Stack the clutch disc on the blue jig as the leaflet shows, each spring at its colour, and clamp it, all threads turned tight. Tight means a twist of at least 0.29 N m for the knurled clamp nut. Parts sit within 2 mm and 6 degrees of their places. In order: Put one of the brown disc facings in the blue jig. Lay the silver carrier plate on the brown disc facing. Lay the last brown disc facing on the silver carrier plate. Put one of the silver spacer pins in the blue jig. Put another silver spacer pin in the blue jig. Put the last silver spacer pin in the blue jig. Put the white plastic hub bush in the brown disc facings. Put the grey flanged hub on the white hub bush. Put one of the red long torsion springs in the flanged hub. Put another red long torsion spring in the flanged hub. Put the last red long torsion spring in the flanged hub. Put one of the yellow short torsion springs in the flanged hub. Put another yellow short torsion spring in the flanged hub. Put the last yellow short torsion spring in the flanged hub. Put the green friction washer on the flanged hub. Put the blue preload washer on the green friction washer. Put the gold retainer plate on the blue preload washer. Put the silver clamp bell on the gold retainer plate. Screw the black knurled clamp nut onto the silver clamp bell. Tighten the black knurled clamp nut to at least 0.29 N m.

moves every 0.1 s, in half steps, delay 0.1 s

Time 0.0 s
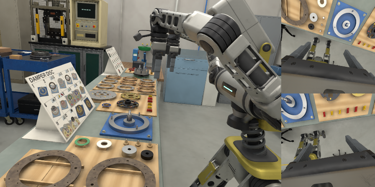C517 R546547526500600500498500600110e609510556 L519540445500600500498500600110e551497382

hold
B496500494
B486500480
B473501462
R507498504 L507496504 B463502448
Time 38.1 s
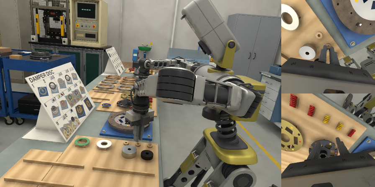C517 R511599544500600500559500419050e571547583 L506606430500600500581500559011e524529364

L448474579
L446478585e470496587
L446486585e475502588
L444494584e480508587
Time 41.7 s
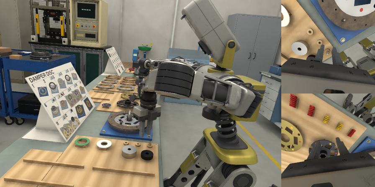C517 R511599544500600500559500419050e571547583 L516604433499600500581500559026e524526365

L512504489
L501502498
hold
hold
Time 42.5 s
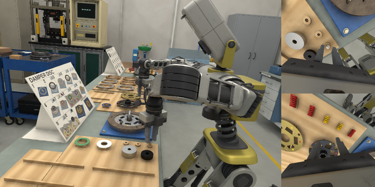C517 R511599544500600500559500419050e571547583 L520607429500600500581500559026e526527361

L501512498
L500504500
hold
hold
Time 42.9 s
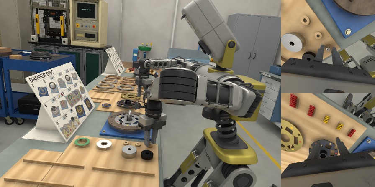C517 R511599544500600500559500419050e571547583 L520610429500600500581500559026e525529362

L500500500500500500474
hold
hold
hold
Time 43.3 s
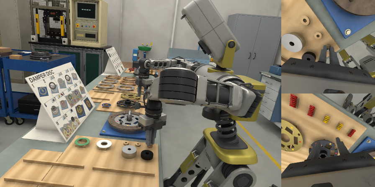C517 R511599544500600500559500419050e571547583 L520610429500600500581500559010e525529362

L500492500
L500476500
L495466525
L485468568e473480561
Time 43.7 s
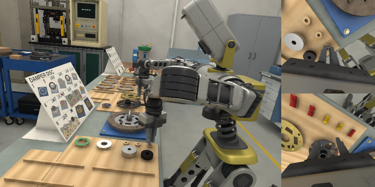C517 R511599544500600500559500419050e571547583 L520607429500600500581500559011e526528361

L479474602e461480595
L479476614
L479480617
L479490617
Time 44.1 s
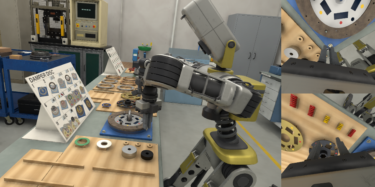C517 R511599544500600500559500419050e571547584 L516601451500600499581500559011e519524380

L480500610
L482504591e494512586
L489504561e500506557
L494502526
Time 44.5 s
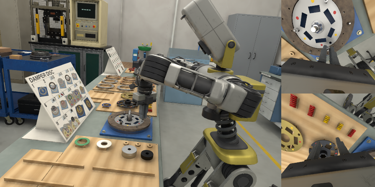C517 R511599544500600500559500419050e571547583 L512601473501600499581500559011e515527402

hold
hold
hold
hold
L498510499
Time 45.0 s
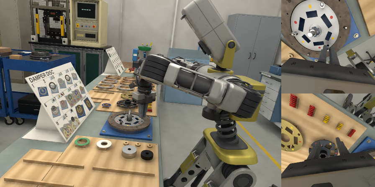C517 R511599544500600500559500419050e571547583 L511601474500600500581500559011e515527405

L498518499
L500520500
L500518500
L500512500
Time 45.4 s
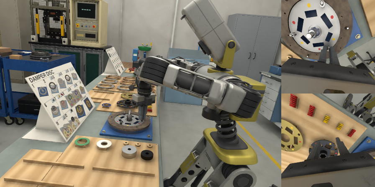C517 R511599544500600500559500419050e571547583 L511604474500600500581500559011e515529405

hold
hold
L500502500500500500510
L500502500500500500508
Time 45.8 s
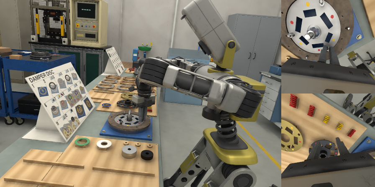C517 R511599544500600500559500419050e571547583 L511605474500600500581500559011e515530405

hold
hold
L500488500
L500466500
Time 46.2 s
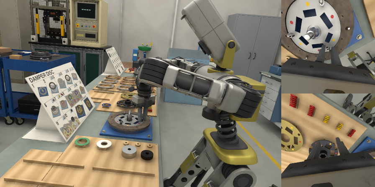C517 R511599544500600500559500419050e571547583 L511605474500600500581500559019e515530405

L485462480500498500540
L462478448500500500540
L444494423500500500536e502494432
L439502414e504498429
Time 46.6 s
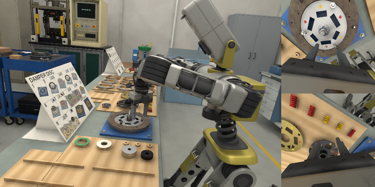C517 R511599544500600500559500419050e571547584 L506599467500600500581500559071e515527400

L438504415e507506428
L437506412e508512434
L437510412e510512441
L436516414e512514445
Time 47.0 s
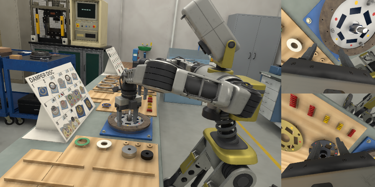C517 R511599544500600500559500419050e571547584 L492600448500600500580500560072e517528384

L438522415e511520452
L439524416e509520461
L446524424
L455524438
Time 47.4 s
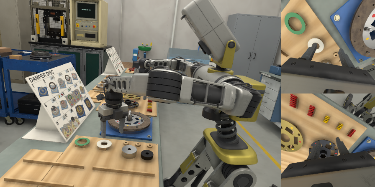C517 R511599544500600500559500419050e571547584 L478605430500600500580500560072e519532373

L469516459
L486508483
hold
hold
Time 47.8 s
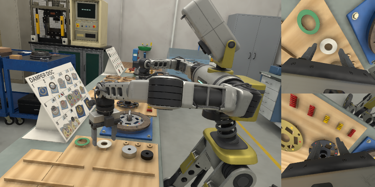C517 R511599544500600500559500419050e571547583 L473608422500600500580500560072e519536370

hold
hold
L502498501
hold
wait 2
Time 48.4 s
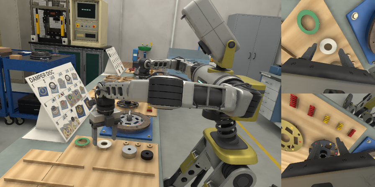C517 R511599544500600500559500419050e571547583 L473608423500600500580500560072e519535370

L499510502
L499520502
L499516502
hold
L500500500
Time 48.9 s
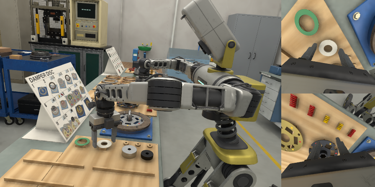C517 R511599544500600500559500419050e571547583 L473610423500600500580500560072e519537371

hold
L500500500500500500478
hold
hold
hold
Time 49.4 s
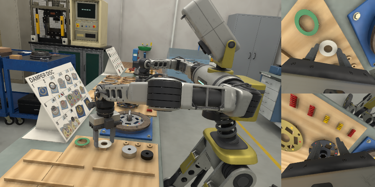C517 R511599544500600500559500419050e571547583 L473610423500600500580500560059e519537371

R496500499 L500498500
R473502496 L500484500
R447506492 L502470507
R428508490 L517464540
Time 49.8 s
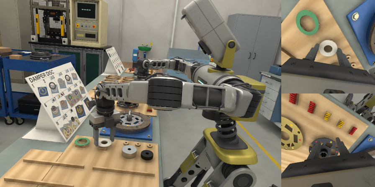C517 R507600543500600500559500419050e569548583 L473608423500600500580500560059e519536371

R421510489 L533462579e490472541
R431510490 L541460601e486470558
R448508494 L543460605e486474564
R471504497 L544460604e489476566
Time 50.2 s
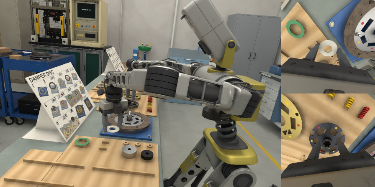C517 R492602541500600499559499419050e555551578 L480600440500600499580501560059e517531378

L544460604e493478572
R500500500 L544464604e496480577
L543470602e499484580
L537484590e502494574
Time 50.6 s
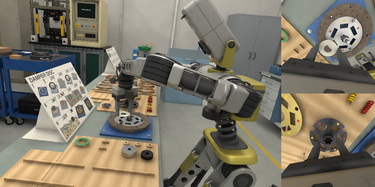C517 R489602541500600500559500419050e552552577 L490591463500600500580500560059e516526394

L530498571e503500559
L517502540
L504500514
hold
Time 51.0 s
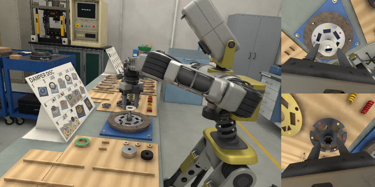C517 R489602541500600500559500419050e552552577 L495590475500600500580500560059e516525407

hold
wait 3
L500502497
hold
hold
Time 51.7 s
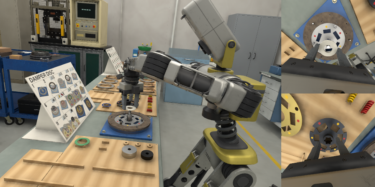C517 R490602541500600500559500419050e552552577 L495591475500600500580500560059e516525407

hold
R500512500 L502514501
R501524498 L502528501
R501528498 L499534502
R500526500 L499530502
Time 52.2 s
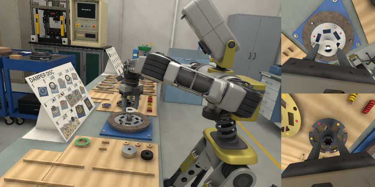C517 R490605541500600500559500419050e552552577 L495594475500600500580500560059e516527407

R500516500 L500528500
L500528500
R500500500 L500526500
L500526500
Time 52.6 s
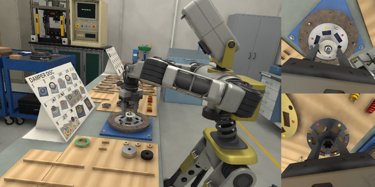C517 R490608540500600500559500419050e552553577 L495600475500600500580500560059e515531408

L500526500
L500524500e500506500
L500514500
L502504501
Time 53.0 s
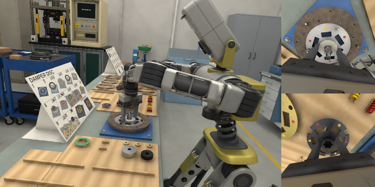C517 R490608540500600500559500419050e552553577 L495606475500600500580500560059e514533408

hold
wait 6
R500500500500500500478 L502500501500500500510
L502500501500500500509
hold
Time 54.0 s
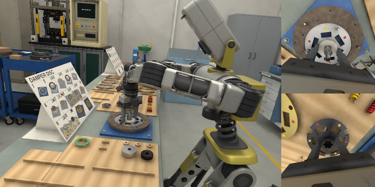C517 R490608541500600500559500419042e552553577 L495606475500600500580500560068e515533408

hold
R500492500 L498480499
R500478500 L498444499
R502462476500494500500 L487422484500504500500
